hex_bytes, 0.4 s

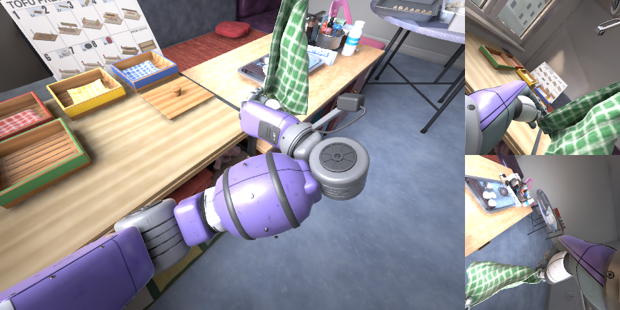R 103 59 407, 41 86 -30, 69 -7 72, 0, tips 17 46 123, 22 54 127, 5 43 123, -12 47 122. L 61 241 365, 11 18 98, 99 0 -11, 0, tips 9 -53 122, 21 -49 125, 2 -57 130, -13 -47 121. Base. Head 0 50. Camera 436, 0 77 64, 100 0 0

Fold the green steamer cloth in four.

800800800800800800FFF800800800800800800800800800800800800800800800800800800FFF800800800800800800800800800800800800800800800800800
